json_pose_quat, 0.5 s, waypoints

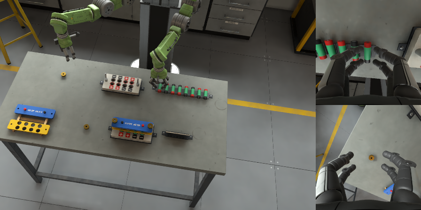R 486 -470 155, 0 0 -100, 79 61 0, 68, tips 18 -42 146, 18 42 147, -18 42 147, -18 -42 147. L 534 83 56, 0 9 -100, 0 -100 -9, 23, tips 18 19 146, 18 -19 147, -18 -19 147, -18 20 147. Base. Camera 1629 131 1548, -54 -2 -84, -14 99 6
{"right": {"position": [0.486, -0.470, 0.155], "rotation": [0.000, 0.440, 0.898, 0.001], "gripper": 0.068, "thumb": [0.018, -0.042, 0.146], "index": [0.018, 0.042, 0.147], "middle": [-0.018, 0.042, 0.147], "ring": [-0.018, -0.042, 0.147]}, "left": {"position": [0.534, 0.083, 0.056], "rotation": [0.044, -0.999, -0.002, -0.001], "gripper": 0.023, "thumb": [0.018, 0.019, 0.146], "index": [0.018, -0.019, 0.147], "middle": [-0.018, -0.019, 0.147], "ring": [-0.018, 0.020, 0.147]}, "base": [0.000, 0.000, 0.000]}

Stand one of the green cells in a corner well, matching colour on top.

{"right": {"position": [0.487, -0.470, 0.155]}, "left": {"position": [0.538, 0.088, 0.024], "rotation": [0.045, -0.999, -0.001, 0.000], "thumb": [0.018, 0.020, 0.147], "index": [0.018, -0.020, 0.147], "middle": [-0.018, -0.020, 0.147], "ring": [-0.018, 0.019, 0.147]}}
